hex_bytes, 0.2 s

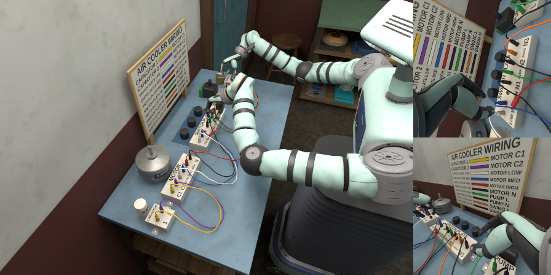R 85 655 976, -7 69 -72, -100 0 9, 12, tips 12 22 104, 13 56 105, 5 37 62. L 7 680 737, -26 93 -27, 73 0 -69, 12, tips 13 -22 104, 13 -57 105, 6 -36 62. Base. Camera 1581, -1 74 68, 100 2 0

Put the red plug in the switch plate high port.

7F98007FE800800800DA480080080080080080080080080082E7FC866800800800D8F800800800800800800800800800800800800
